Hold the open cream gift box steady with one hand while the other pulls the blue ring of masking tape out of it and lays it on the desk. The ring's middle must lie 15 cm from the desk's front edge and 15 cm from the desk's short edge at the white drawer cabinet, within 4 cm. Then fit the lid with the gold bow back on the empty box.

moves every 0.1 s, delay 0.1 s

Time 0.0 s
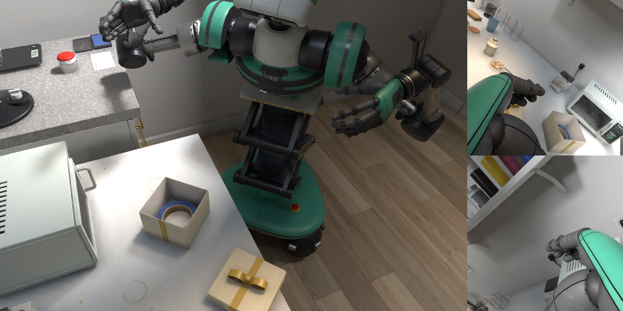C544 R447592451517518403403486481096t515488623i521606624m504606625r487607622l472604602e417650535 L563621419409535523525503597096t515512623i521394624m504394625r487393622l472396602e647673470

hold
R501495501e502503491 L500495501
R502486503499500500500e509505478 L501486502499500500500e495493498
R502478503e516503471 L501478502e492486499
R501477501500500501500e521501472 L501477502e493481502
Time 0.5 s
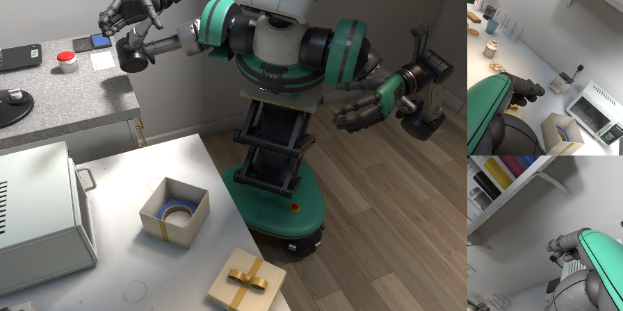C544 R447587452517517403403486481096t515488623i521606624m504606625r487607622l472604602e419651531 L563616419409535522525503597096t515512623i521394624m504394625r487393622l472396602e647672470

R500482499e523503473 L500482500e495482503
R499491497e525509472 L499490498501500500500e495490502
R499499495501500499500e521512474 L499499497e497498500
R500502496e511508484 Le499501499
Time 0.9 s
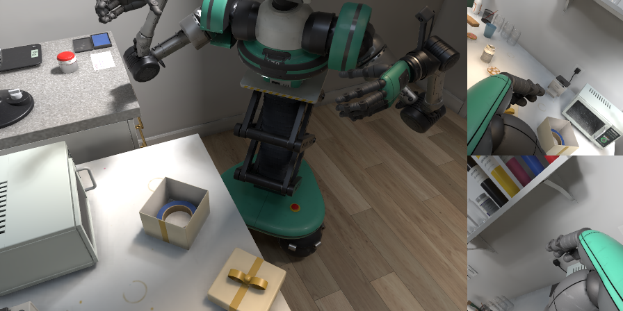C544 R447581452517518403403486481096t515488623i521606624m504606625r487607622l472604602e429652519 L563610419409535523525503597096t515512623i521394624m504394625r487393622l472396602e644665470

hold
hold
R500498502
L500499501i500499500
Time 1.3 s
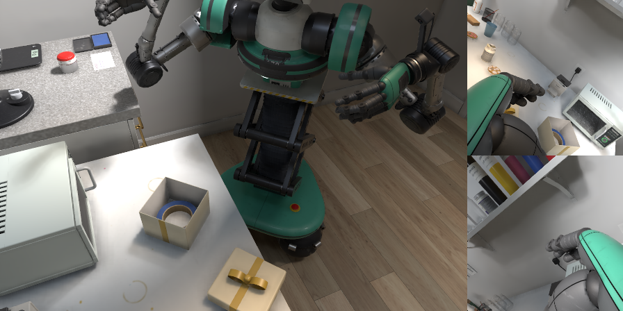C544 R447582451517518403403486481096t515488623i521606624m504606625r487607622l472604602e431654515 L563611419409535523525503597096t515512623i521394624m504394625r487393622l472396602e644665470

Lt500505498i500493497m500497498r500499500
Lt500513493i500485492m500489494r500493496l500497498
Lt500519488i500480487m500483489r500487492l499491494
Lt499518487i500482486m500484488r500485489l498483486
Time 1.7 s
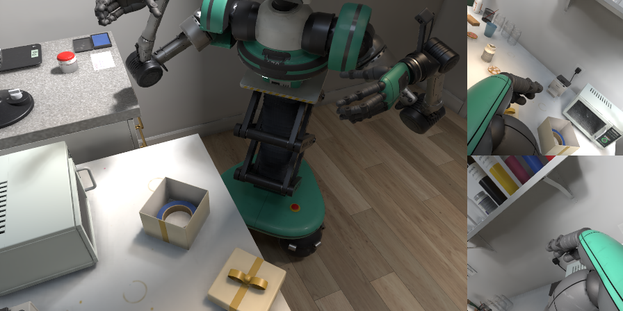C544 R447582451517518403403486481096t515488623i521606624m504606625r487607622l472604602e431654515 L563611419409535523525503597096t515521619i521385620m504386621r487389619l472394601e644665470

Lt499511490r500485488l498483484
Lt500505494i500495494m500492493
Lm500495496r500493495l499495494
hold
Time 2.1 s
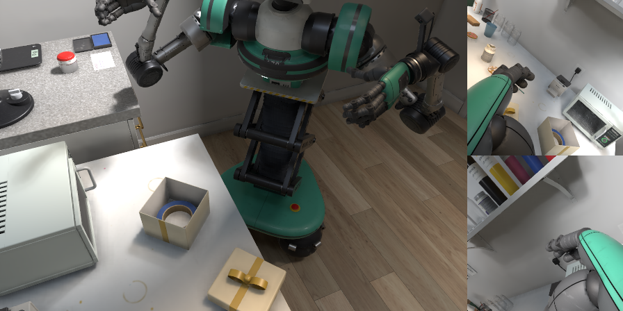C544 R447582451517518403403486481096t515488623i521606624m504606625r487607622l472604602e431654515 L563611419409535523525503597096t515536606i521371608m504371609r487372606l470376585e644665470

hold
Ri501500500r500495501
Rm501500500r500472499l501485506
Ri502500500m502500500r501441477l505454502
Rr502443452l507438477
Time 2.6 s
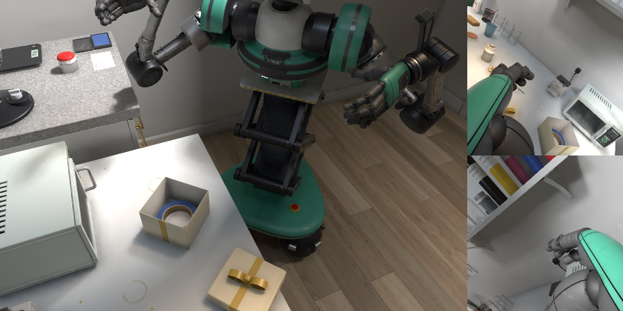C544 R447582451517518403403486481096t515488623i522605624m504606625r487596623l472600604e431654515 L563611419409535523525503597096t515536606i521371607m504370608r487369605l469375583e644665470

Rr504470449l505456453
Rl502485461
Rl500501480
Rl501501495
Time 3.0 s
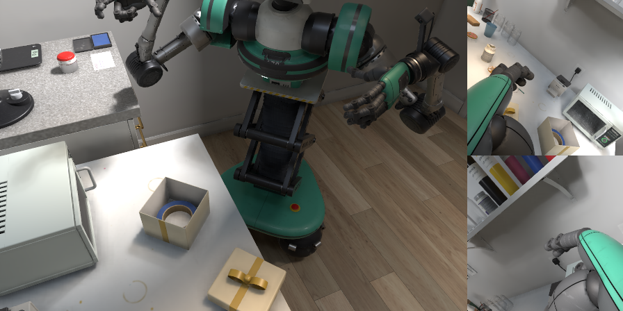C544 R447582451517518403403486481096t515488623i523606624m506606625r490540569l478538566e431654515 L563611419409535523525503597096t515536606i521371607m504370608r487369605l469375583e644665470

R500501499501499501500t500504501i500493501m500496500r500500499l501500497 L499501499
R500504495503495504500t500510501i500487501m500490500 L495505498
R499507490506492507500t500511501i500486500m500488500 L489510495500500499500
R499510486508489509500t500513500i501489500m500488500 L483514493500501499500
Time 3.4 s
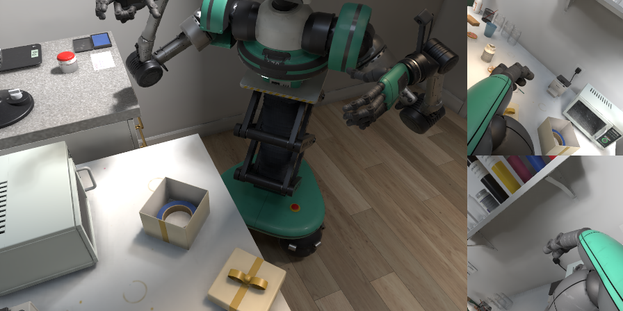C544 R447582450519520404404484478092t515493624i523597626m506601625r490540566l479539560e431655516 L562612418409535523525503597096t515536606i521371607m504370608r487369605l469375583e643665470

R499512485509488509500t500512500i501488500m500488500 L480517491500501499500
R499513485509487510500t500512500i500487500m500488500 L479520490500501499500
R499512484509487510500t500513500i500488500m500488500 L479520490500501499500
R499512484509487510500t500511500i500489500m501488500 L479520490500501499500
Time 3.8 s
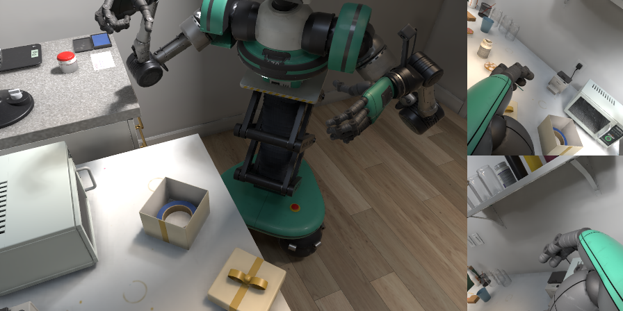C544 R447588444531536412412476459060t515509624i524581625m506585625r490540566l479539559e431656518 L554619415410537524527502596096t515536606i521371607m504370608r487369605l469375583e643666470

R500512484509487510500t500510500i500495500m501488500 L479520490500501499500
R500512484509487510500t500508500i500496500m500495500 L479520490500501499500
R500512484510487511500t500503500m500496500 L479520490499501499500
R500512484509488511500t500499500i500499500m500499500 L479520490
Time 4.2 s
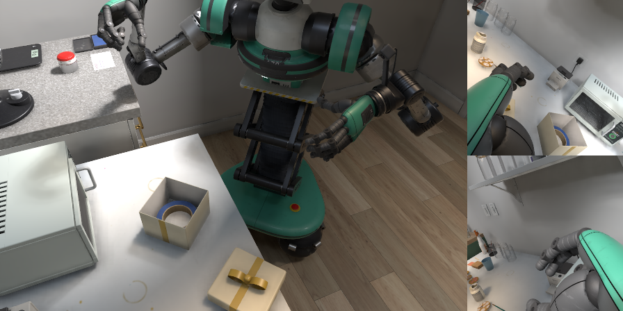C544 R448594437540553425426471440035t515522624i524571625m507571625r490540566l479539559e430654519 L545628411411538526529502596096t515536606i521371607m504370608r487369605l469375583e641666468

R500512484509488510500t500504499i500497499m500496499r500500499 L479520490500500499500
R500512484509487510500t500501500i500499500m500499500r499500500 L479520490500501499500
R500512484509487510500t500503500i500499500m500498500r499500500 L479520490500501499500
R501512484509487510500t500500501i500501500m500501500r500500501 L479520490500501499500
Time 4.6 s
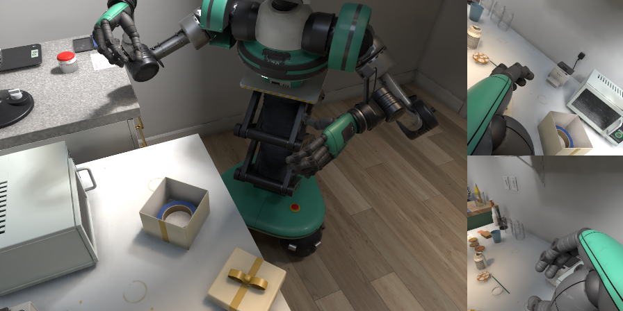C544 R448600431543569442444470423029t515524624i524568625m506568625r490540566l479539559e429649516 L536637406412540527531502595096t515536606i521371607m504370608r487369605l469375583e638667464

R501512484509488510500i500501500m500501500 L479520490
R502514484509488510500t500499500 L479520490499501499500
R503516484509488510500 L479520491500501498500
R504519485509487511500 L479520490
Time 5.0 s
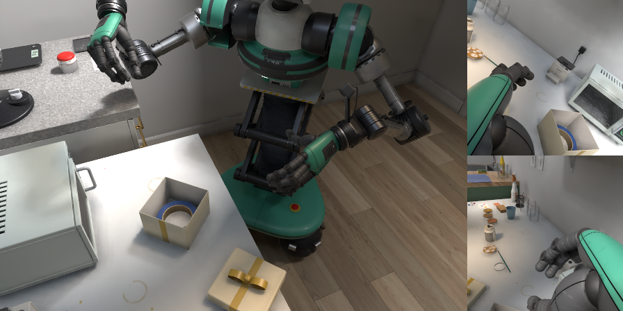C544 R448606425542582460464475410030t515524625i524569625m507569625r490540566l479539559e429644511 L527646402414541529533502594096t515536606i521371607m504370608r487369605l469375583e631670461

R505523486510487511500 L479520490500500499500
R506528487509488510500 L479520490499501499500
R508533489509488510500 L479520490499501499500
R509537490509487510500 L478520490500501499500
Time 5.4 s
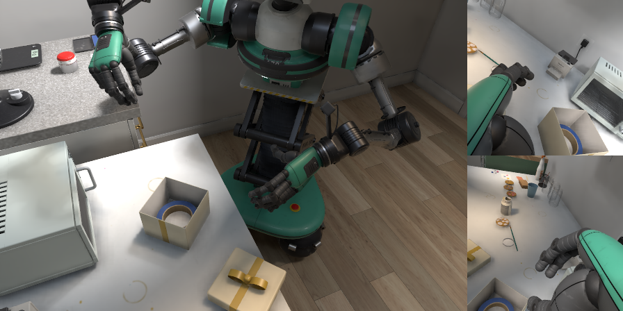C544 R450617419534592480485484402031t515524624i524569625m507569625r490540566l479539559e431641506 L518654398415543531534501594096t515536606i521371607m504370608r487369605l469375583e624672458

R510539490509487510500 L478520490500500499500
R511541490509488510500 L479520490500500499500
R512541491510488511500 L479520490499501499500
R512541491510487511500 L479519490499501498500
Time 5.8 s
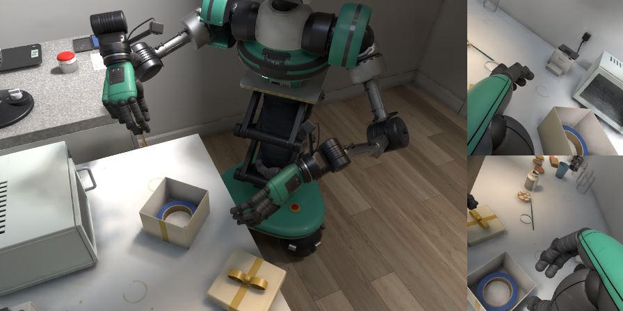C544 R454633416522598498505497400031t515524624i524569625m507569625r490540566l479539559e434642503 L509663394416544532536500593096t515536606i521371607m504370608r487369605l469375583e616675456

R511541490509487510500 L479519490
R511542490509488510500 L481518491500500499500
R511541491509488510500 L483517492500501499500
R511538492508488510500 L486513493
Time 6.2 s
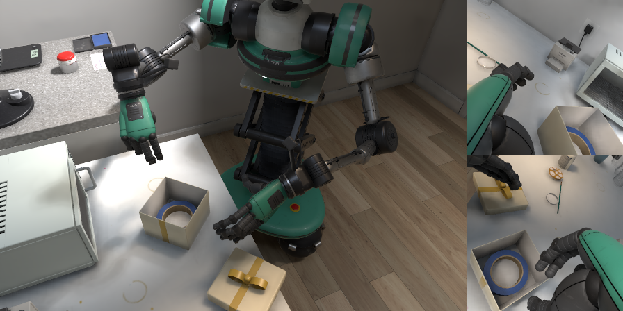C544 R458651412506599515523514404031t515524624i524569625m507569625r490540566l479539559e438644498 L500672389418546533537500593096t515536606i521371607m504370608r487369605l469375583e607675453

R510533493507490508500 L489510494
R507524495505493506500 L492507496
R505515497503495504500 L494505498500500499500
R502506499
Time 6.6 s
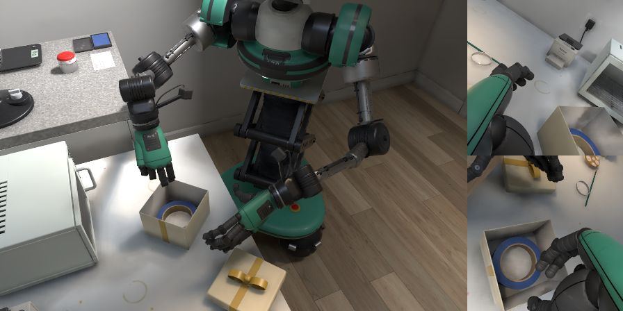C544 R462666410491596526534527410031t515524624i524569625m507569625r490540566l479539559e443645493 L495677387418546534538500592096t515536606i521371607m504370608r487369605l469375583e602676452

hold
R500499501500500500500
hold
hold
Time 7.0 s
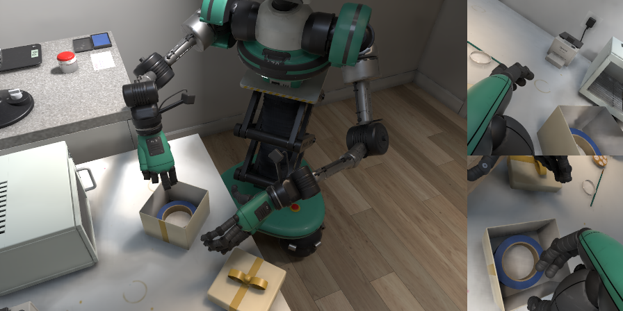C544 R462667409489596527536529411031t515524624i524569625m507569625r490540566l479539559e444645493 L494677387419547534539500592096t515536606i521371607m504370608r487369605l469375583e601675452

L494507505501500503500
L487514510502500505500
L480520515503500507500
L477521516502499507500
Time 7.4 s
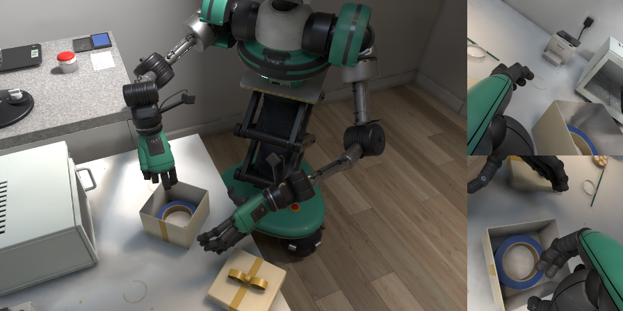C544 R462667409489596527536529411031t515524624i524569625m507569625r490540566l479539559e444645493 L491681389417543535539500592096t515536606i521371607m504370608r487369605l469375583e600677454

L478520514502499506500
L481515510502500504500
L485509506501500502500
L489507505500500501500
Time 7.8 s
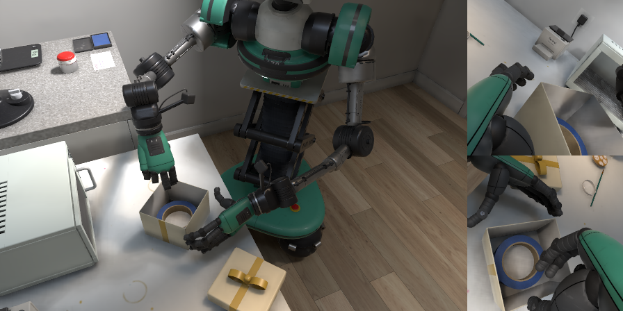C544 R462667409489596527536529411031t515524624i524569625m507569625r490540566l479539559e444645493 L482689395414535536538500592096t515536606i521371607m504370608r487369605l469375583e594682459

hold
R500500500 L498501501
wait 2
Lt500497503i500502503m500503503r500504503l501503503
Lt500496505i500505504m500505504r500506505l502504505
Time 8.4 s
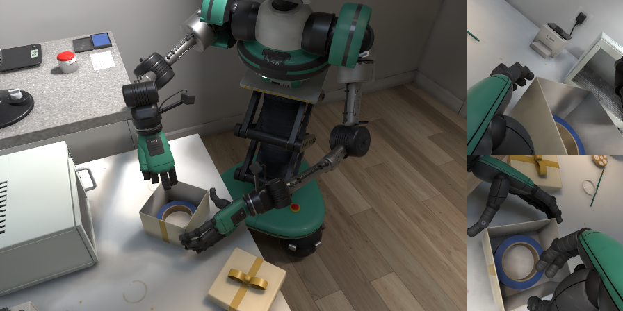C544 R462667409489596527536529411031t515524624i524569625m507569625r490540566l479539559e444645493 L479690396413535536538500592096t515536606i521371607m504370608r487369605l469375583e591682459

Li500506504m500505504r500506505l501503504
Lt500497503i500506505m500505504r500506504l501502503
Lt500497502m500504504r500506504l501504505
Lt500496502i500504503m500504503r500505504l501505505
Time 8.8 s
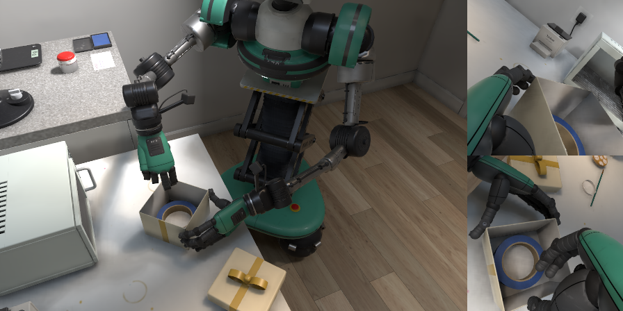C544 R462667409489596527536529411031t515524624i524569625m507569625r490540566l479539559e444645493 L479690396413535536538500592096t515532611i521377612m504376613r487376611l471379588e591682459

Lt500497502i500506504m500505504r500504503l501505505
Li500501501m500505504r500505503l500505505
Lt500503498m500505503r500505503l500505504
Li500499499m500505503r500504503l500505504
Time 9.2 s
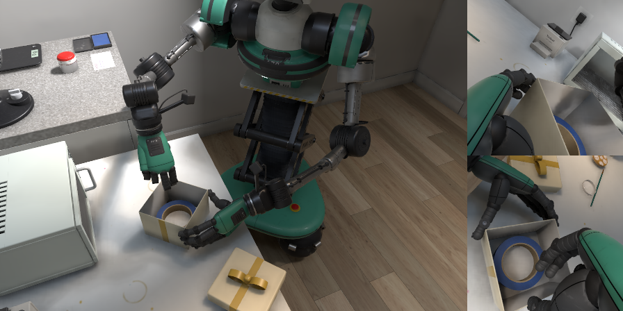C544 R462667409489596527536529411031t515524624i524569625m507569625r490540566l479539559e444645493 L480690396413535536538500592096t515529613i521380616m504381618r488383615l472386595e592682459

Lt500498501i500503501m500501500r500503502l500502501
Lt500492505i500506503m500501500
Lt500488507i500507504m500502500
Lt500492504r500502501
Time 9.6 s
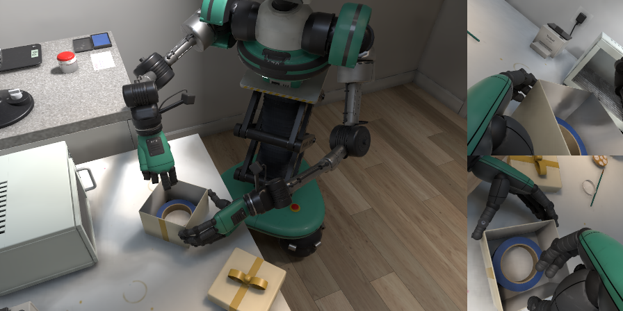C544 R462667409489596527536529411031t515524624i524569625m507569625r490540566l479539559e444645493 L479690396413535536538500592096t515528614i521383616m504384619r488386618l472391598e592682459

Lt499491503i500508504m500506502r500503501l500501501
Lt499492503i500510505m500507503r500504501l500502502
hold
Lm500508502
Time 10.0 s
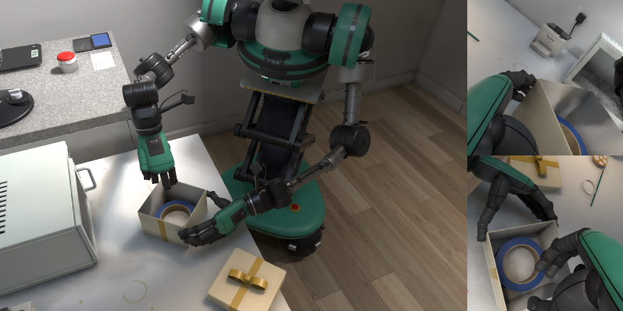C544 R462667409489596527536529411031t515524624i524569625m507569625r490540566l479539559e444645493 L479690396413535536538501592096t516522617i521382617m504383620r487386617l472391599e592682459

hold
R500501501
R498513503500498500500 L500500501501500500500t498494502r501502501
R497526506500497500500
R497537506500497500500
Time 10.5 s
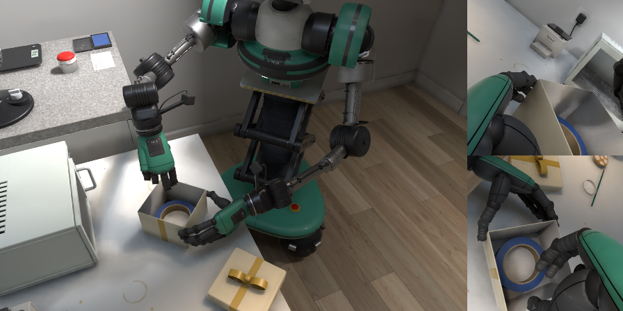C544 R462669410489596527537529412031t515524624i524569625m507569625r490540566l479539559e444646494 L480690396413534536538500592096t516523617i521383618m504384620r487387618l472392600e592682459

R498542504e497516512 L500500500
R498544503 Lt498495501r500504501
R499541502
R500534501
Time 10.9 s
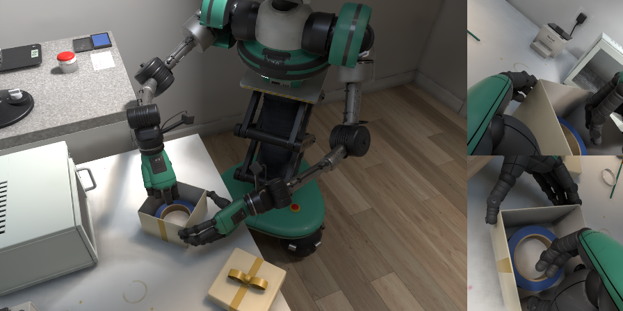C544 R461686412488596527539529413031t515524624i524569625m507569625r490540566l479539559e443653499 L479690396413534536538500592096t515523617i522383618m504384620r488387618l472392600e592682459

R500526500
R500520500
R500515500
R500508500
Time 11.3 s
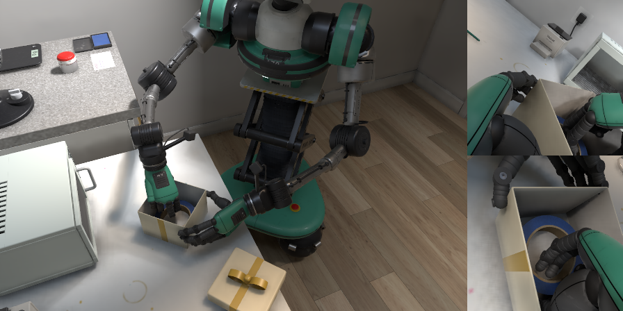C544 R461698412488596527539529413031t515524624i524569625m507569625r490540566l479539559e444658501 L480690396413534536538500592096t516522617i522383618m504384620r488387618l472392600e591682459

R500502500
hold
hold
Rt500503500i500498500m500497500
Rt500506500i500496500m500495500
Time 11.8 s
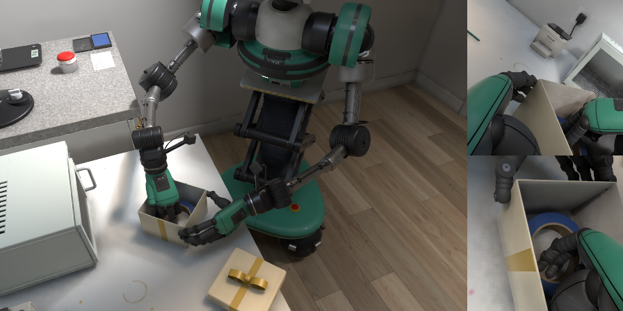C544 R461701412488596526539529413031t515524624i524569625m507569625r490540566l479539559e444658501 L480690396413534536538500592096t516522617i522383618m504384620r488387618l472392600e591682459

Ri500496500m500495500
Rt500505500i500496500m500495500
Rt500504500i500496500m500495500
Rt500504500i500496500m500495500 Lt498496501i499510504m499508502r501504502
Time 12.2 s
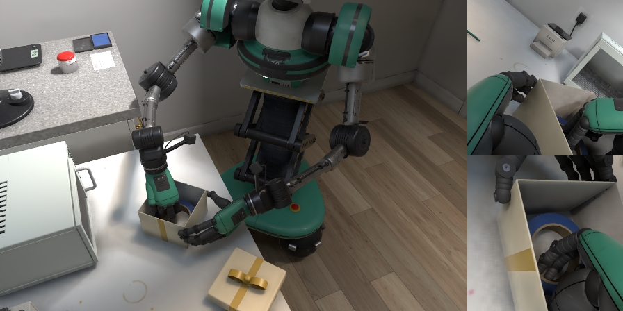C544 R461701412488596526539529413019t515530625i524564625m507563625r490540566l479539559e444658501 L480690396413534536538500592096t516522617i522383618m504384620r488387618l472392600e591682459

Rt499500500i500495500m500500499
Ri500495500m500500499
Rt500505499i499499500m500497499 Lr501506502
Rt501514496i499497498m499493498r500500498l500500498
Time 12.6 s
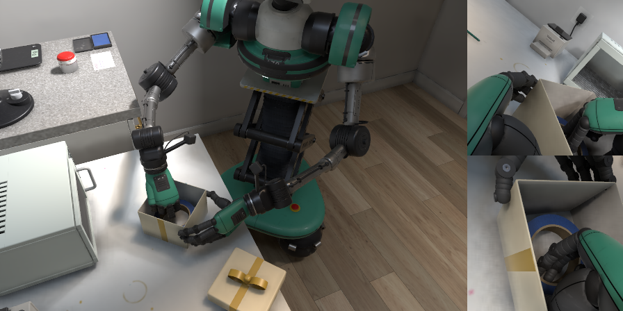C544 R461700412488596526539529413017t515530625i524560626m507562625r490540566l479539559e444658501 L480690396413534536538500592096t516523617i521383618m504384620r488387618l472392600e591682459

R500499500t502515496i499497498r500500497l501500497
R500492500t502515495i499495498m499493497r500500497
R500484500t502515495i499494498m500492497r500500497l501501497
R500474500i499493498r500500497
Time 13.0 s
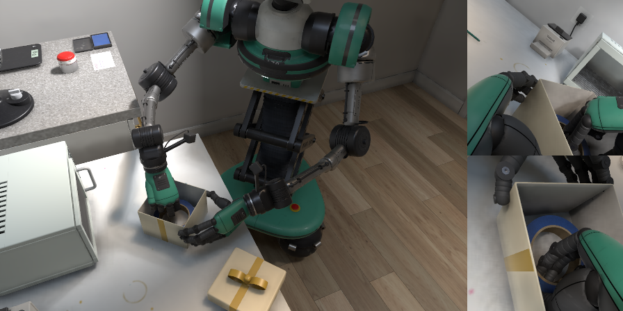C544 R461698412488596526539529413013t515533624i523561625m506561625r490540563l479539557e444658501 L479690396413534536538500592096t516523617i521383618m504384620r488388618l472392600e592682459

R501467500t501513496r500500497l500500498
R501461499i499491497r500500497l500500498
R501459499t501513496i499490497m499490496l500500498
R501459499t501515495i498489496m499489495r500501497l500501498
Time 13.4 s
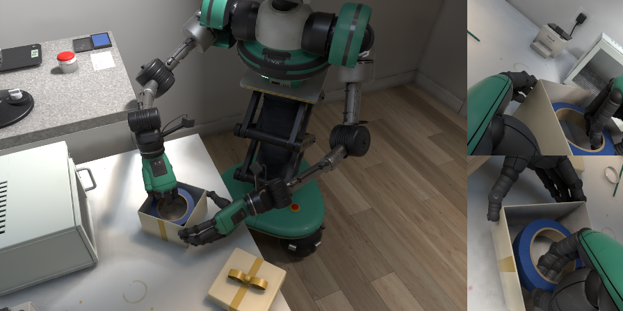C544 R461684412488596526539529413012t515535624i524562625m507561625r490540559l479540553e443654499 L480690396413534536538500592096t516523617i521383618m504384620r488388618l472392600e592682459

R501461500t501517494l500501498
R501468500
R501477500r500501499l500501499
R500488500
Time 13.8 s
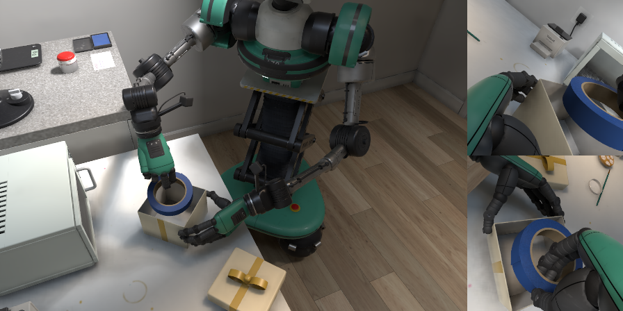C544 R461670411488596526539529413011t515535624i523561625m507560625r490541557l478541551e443647495 L480690396413534536538500592096t516523617i521383618m504384620r488388618l472392600e591682459

hold
Rr499501499
hold
R500500503
R498499516498503500500
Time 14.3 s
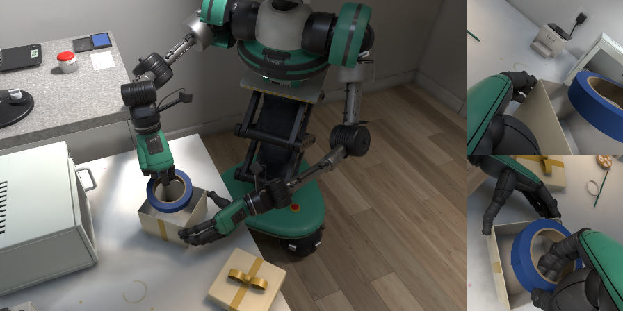C544 R461668411488596526539529413011t515535624i523561625m507560625r490542556l478542551e443646494 L480690396413534536538500592096t516523617i521383618m504384620r488388618l472392600e592682459

R494499532495507500500e477514532
R491499546493510499500e470517547
R490499554493512499500
R490499556492513499500
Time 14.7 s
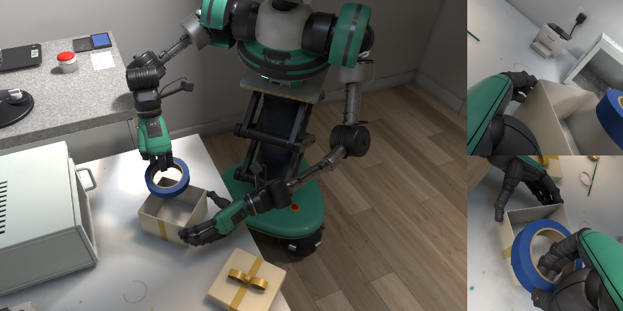C544 R458668426491598520530522407011t515535624i523561625m507560625r490542556l478542551e435651507 L479690396413534536538500592096t516523617i521383618m504384620r488388618l472392600e592682459

R490499557492513499500
R490500558493513498500t502516495m499489494r500501500 Lm500508502r500505502
R491504555493513498500
R494522540495509499500
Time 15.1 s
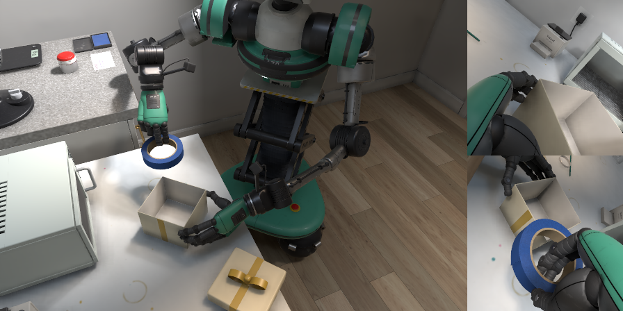C544 R454668449495599509511510401011t515534624i523561625m507560625r490543556l478542551e425654535 L480690396413534536538500592096t516523617i521383618m504384620r488388618l472392600e592682459

R497541523498505500500
R498552511
R498553506500501500500
R498547504499501500500
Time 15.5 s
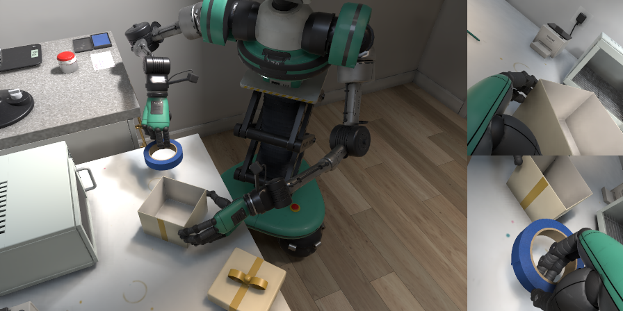C544 R453685458495600506505507400011t515534624i523561625m507560625r490543556l478542551e423649556 L480690396413534536538500592096t516523617i521383618m505385621r488388618l472392600e592682459

R499538503
R500527501
R500518500
R501509500
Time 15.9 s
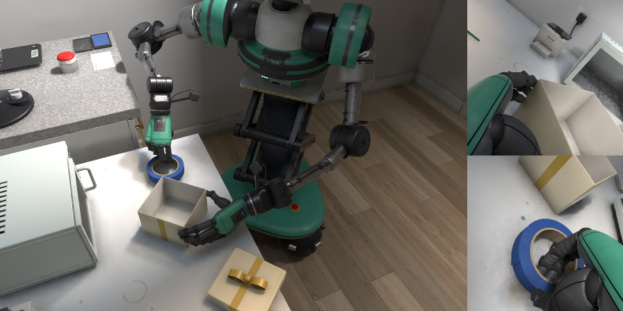C544 R453700459496600506504506400011t515534624i523561625m507560625r490543556l478542551e425652560 L479690396413534536538500592096t516523617i521383618m505385621r488388619l472392600e592682459

hold
R500501500
hold
Rt501513496i499493497m499492496 Lt501497502i500507503m500506502r500504501
Rt500504499i500498499m500497499 L501500500t498499501i500502501m500502501r500501501
Rt500499500i500501500m500501500 Lt499500500i500499500m500499500r500499500
Rt500499500i500501500m500501500 L502500499t499499500i500498499m500498499r500498499l500499499
